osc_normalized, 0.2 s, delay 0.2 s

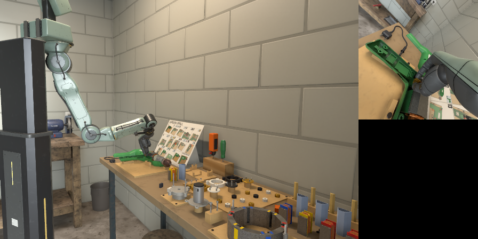R 521 -243 63, 16 -8 -98, 57 82 3, 5, tips 19 39 148, 21 74 150, 8 54 76, -14 52 67. Base. Camera -816 -1155 431, 89 44 -9, 45 -89 1

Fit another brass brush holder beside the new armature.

[-0.010, 0.010, 0.012, 0.000, 0.000, 0.000, 0.84, 0.000, -0.008, -0.001, 0.000, 0.000, 0.000, 0.000, 0.000, 0.013, 0.000, -0.007, 0.019, 0.000, 0.000, 0.000]
